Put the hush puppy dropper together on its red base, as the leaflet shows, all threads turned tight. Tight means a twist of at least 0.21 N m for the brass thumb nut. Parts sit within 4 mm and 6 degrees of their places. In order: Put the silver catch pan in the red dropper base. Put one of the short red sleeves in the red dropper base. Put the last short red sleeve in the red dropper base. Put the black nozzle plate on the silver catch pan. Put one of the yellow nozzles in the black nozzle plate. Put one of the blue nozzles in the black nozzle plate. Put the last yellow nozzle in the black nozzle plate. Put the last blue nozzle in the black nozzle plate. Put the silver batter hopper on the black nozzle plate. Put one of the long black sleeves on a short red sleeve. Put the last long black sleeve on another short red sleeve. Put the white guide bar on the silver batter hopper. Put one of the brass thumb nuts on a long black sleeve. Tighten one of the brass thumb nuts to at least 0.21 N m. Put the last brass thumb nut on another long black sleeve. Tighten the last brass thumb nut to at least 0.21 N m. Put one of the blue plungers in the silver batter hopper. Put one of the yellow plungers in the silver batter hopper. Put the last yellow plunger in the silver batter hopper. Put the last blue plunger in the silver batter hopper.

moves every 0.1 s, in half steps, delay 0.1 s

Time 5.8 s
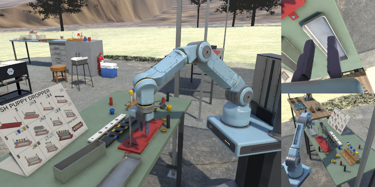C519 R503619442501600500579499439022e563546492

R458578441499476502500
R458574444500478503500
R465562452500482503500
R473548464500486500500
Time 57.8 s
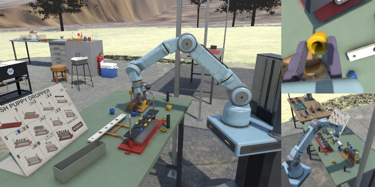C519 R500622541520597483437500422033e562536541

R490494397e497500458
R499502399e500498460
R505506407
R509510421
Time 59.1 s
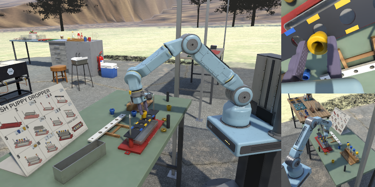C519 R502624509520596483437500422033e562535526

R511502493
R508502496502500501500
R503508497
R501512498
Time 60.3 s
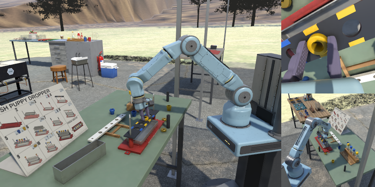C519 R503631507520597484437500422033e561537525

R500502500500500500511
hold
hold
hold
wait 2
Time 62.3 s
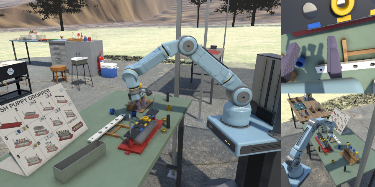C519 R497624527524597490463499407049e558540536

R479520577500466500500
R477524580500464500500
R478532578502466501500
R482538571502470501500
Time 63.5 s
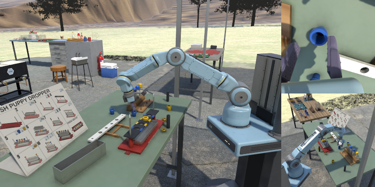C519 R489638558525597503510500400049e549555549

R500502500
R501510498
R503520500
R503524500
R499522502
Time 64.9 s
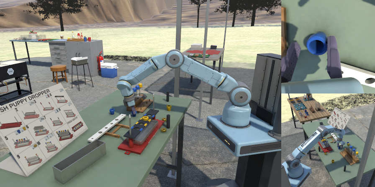C519 R489645558526597503509501400038e547558549

hold
hold
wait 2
R500500500500500500490
hold
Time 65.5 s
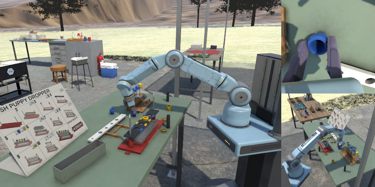C519 R489645559526597503509501400032e547558549

hold
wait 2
R500492500
R501482498
R502464494500498500500
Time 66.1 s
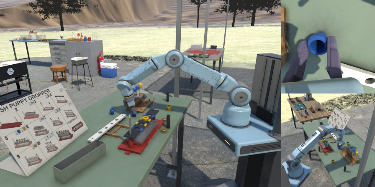C519 R489644559526597503509501400032e548557549

R506450490500496500500
R514440475500490500500
R526434457498482499500
R535436440498476499500
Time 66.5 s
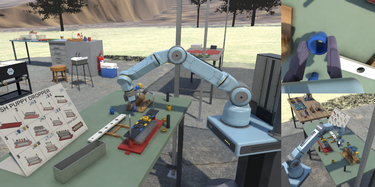C519 R491633554526597504515500401032e553547546

R540444431500474500500e543438471
R543458421500470500500e543444468
R547472417500468500500
R547486417500468500500
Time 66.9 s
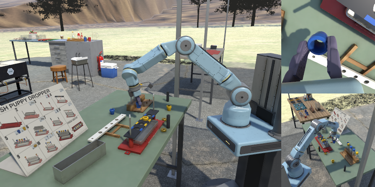C519 R501622539524597509536500407032e562535538

R543498424500472500500
R537508437498476499500
R530512449498482499500
R518510466499488502500
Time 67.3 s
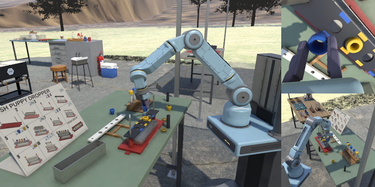C519 R510622523522597514554500416032e567530532

R511506478499492502500
hold
R500502500
hold
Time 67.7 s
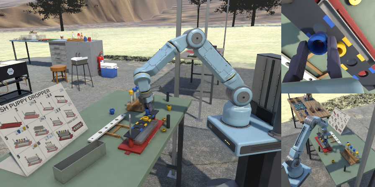C519 R512623519520597514558500419032e567530531

hold
R505502504501500498500
R509504508
R509504508503500500500
R508502506
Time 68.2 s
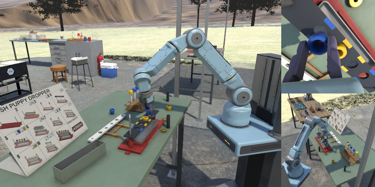C519 R513624520521597515558500419032e568529531

R505506504501500498500
R502512501
R500514500
R501516498
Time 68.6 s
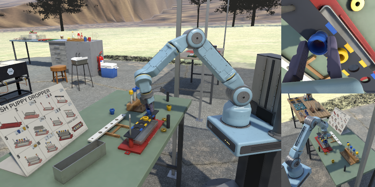C519 R514626521522596516558501419032e567530531

R500522500
R500526500
R500520500
R500510500
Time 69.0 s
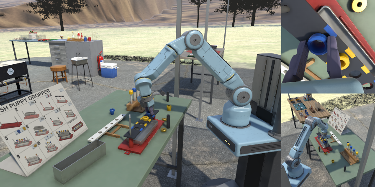C519 R514630521522596516558500419032e565532531

R500504500
hold
hold
R500502500500500500512
hold
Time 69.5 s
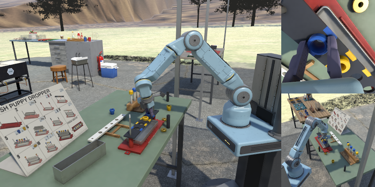C519 R514631521522596516558501419032e565532531

hold
hold
hold
hold
R501490498500500500505
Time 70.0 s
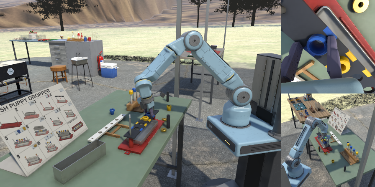C519 R514631521522596516558501419044e565532531

R503478497
R504458498
R505440507
R512420520
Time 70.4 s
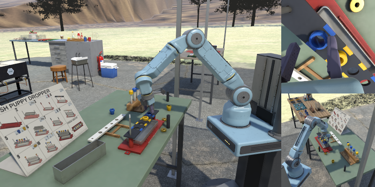C519 R515623521521596516558501419049e569528531

R518410531
R523412535
R521420537
R523444538
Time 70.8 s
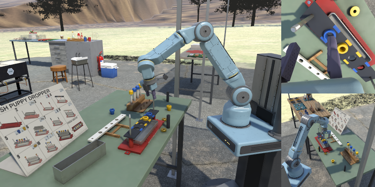C519 R519604529521596516558501419049e581520534

R525470542
R530502549
R533528557
R538550566
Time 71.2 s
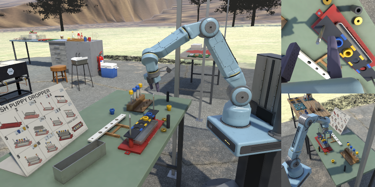C519 R526603539522596516558501419049e586516537

R543560573
R544564574499500502500
R546566573
R546566573
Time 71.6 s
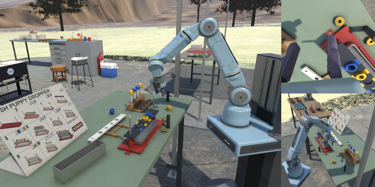C519 R535617556521597515558500419049e587516544

R543566573e491512542
R544566574
R543562570
R536552559
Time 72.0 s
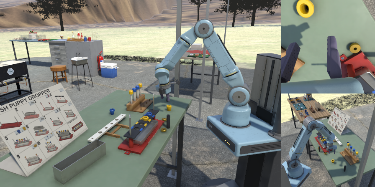C519 R545631571521597515558500419049e585520553

R528542547
R520528532500500500500
R511516518
R505508510
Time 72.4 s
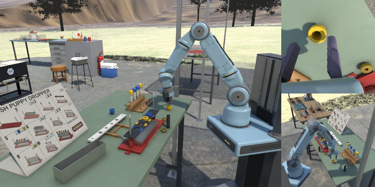C519 R549638579521597515558500419049e583522557

hold
hold
hold
R500510500
R500520500
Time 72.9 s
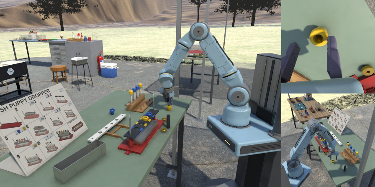C519 R549639580521597515558500419049e582523558

R500524500
R500522500
R499518502
R497514503
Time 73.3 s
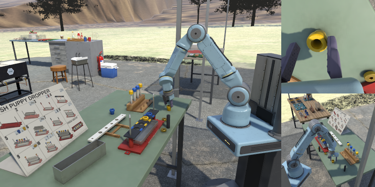C519 R549644580521597515558500419049e579525559

R499508502
hold
R500500500
hold
R500500500500500500476
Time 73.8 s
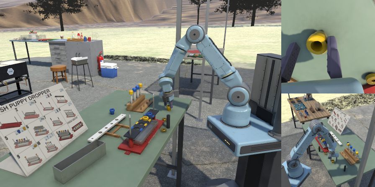C519 R549645580521597515558500419049e578526559

hold
hold
hold
hold
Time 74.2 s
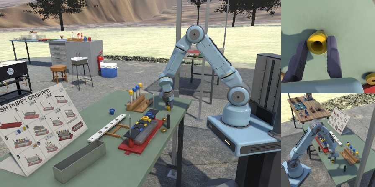C519 R549645580521597515558500419033e578526559

hold
hold
R500500500500500500490
hold
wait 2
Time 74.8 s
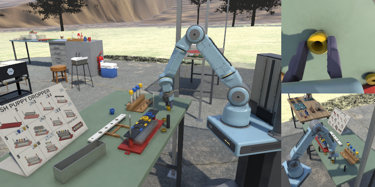C519 R549645580521597515558500419033e578526559

hold
R500492500
R500480497500498500500
R499462492500496500500
R497448482500494500500
R494444461500488500500
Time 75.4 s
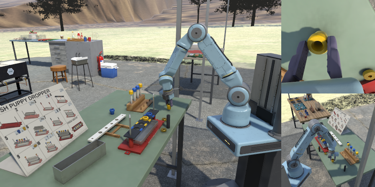C519 R549641579521597516559500419033e581523558

R491444437500482500500
R485444419500476500500
R482448414498472499500
R477448410498472499500
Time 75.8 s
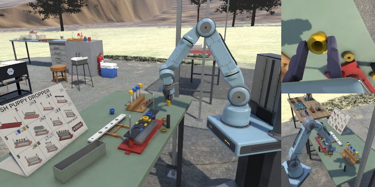C519 R547627564518597519571501430033e591515547

R473448409500472500500
R469454410500470500500
R463462411498468499500
R456480410500468500500
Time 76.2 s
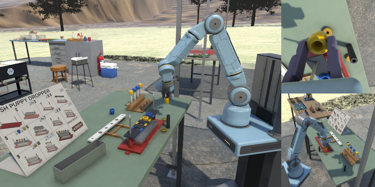C519 R540616544513597522585500448033e594513538

R450496408500466500500
R444504408500466500500
R439508409500466500500
R433508412500466500500
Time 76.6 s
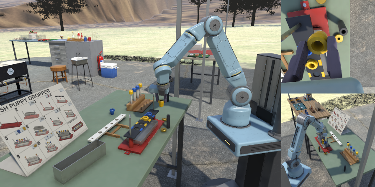C519 R531614526508596525595500468033e588515534

R429510416500466500500
R430516425499468502500
R432522432499470502500
R442526445500476500500
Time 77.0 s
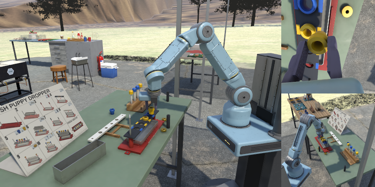C519 R514617506501596526600500496033e572526525

R451528459500482500500
R468522476500488500500
R482512487499492502500
R492506494
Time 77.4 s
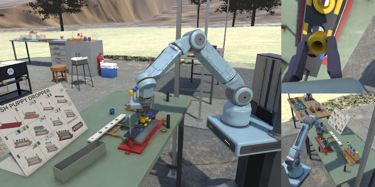C519 R505623498498596526600500509033e566532521

hold
hold
hold
R499500507501500498500
R497502513
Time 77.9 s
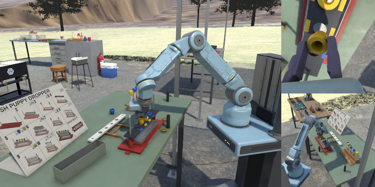C519 R504623497497597526599500510033e565533521

R497504513
R499504510
R500506506e494506508
R499510502
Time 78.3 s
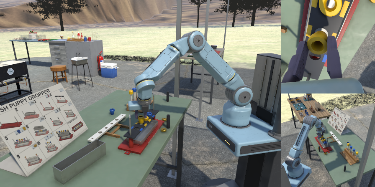C519 R504624500498596526599499510033e565533523

R500514500
R501516498
R500522500
R500526500
